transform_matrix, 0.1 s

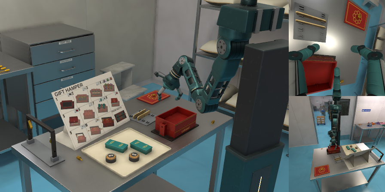R 540 -40 160, 44 -22 -87, -3 -97 24, 91, tips 0 -60 153, 44 26 152, -43 25 152. Base. Camera -916 1076 936, 77 -50 -40, -53 -84 4
matrix: 0.897 -0.031 0.440 0.540 0.077 -0.971 -0.225 -0.040 0.435 0.236 -0.869 0.160; gripper: 0.091; thumb: 0.000 -0.060 0.153; index: 0.044 0.026 0.152; middle: -0.043 0.025 0.152
base: 0.000 0.000 0.000

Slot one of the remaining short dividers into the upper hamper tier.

matrix: 0.834 0.164 0.527 0.559 0.317 -0.924 -0.214 -0.034 0.452 0.346 -0.822 0.160; gripper: 0.072; thumb: 0.000 -0.051 0.153; index: 0.034 0.020 0.152; middle: -0.033 0.019 0.152
